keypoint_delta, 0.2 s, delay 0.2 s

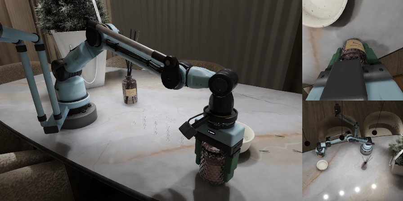R 139 344 373, 0 100 0, 64 0 -77, 67. Camera 1141, -2 40 92, 100 4 0

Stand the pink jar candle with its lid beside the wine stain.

R500507500483501522517501480
